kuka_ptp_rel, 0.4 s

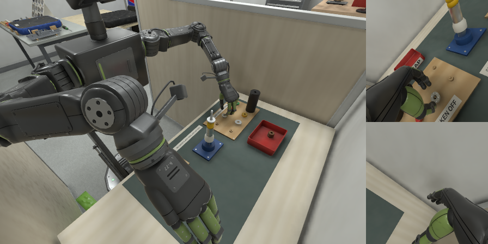R joints 108 36 -91 66 -99 73 -149, 653 -244 310, 0 0 -100, 100 0 0, 96, tips 15 -12 123, 21 106 124, 4 106 125, -13 107 122, -28 104 102. L joints 71 84 -88 117 68 -38 20, 433 333 57, 2 -1 -100, -93 37 -2, 36, tips 15 -21 124, 24 -72 125, 6 -73 125, -10 -40 66, -22 -39 59. Torso joints 328. Base. Camera 739 -344 645, -49 55 -68, 77 64 -3

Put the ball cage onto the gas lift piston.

L: PTP_REL {A1 -2.41, A2 -1.02, A3 -1.11, A4 -1.09, A5 -3.35, A6 2.77, A7 1.90}
L: GRIP(36.8)
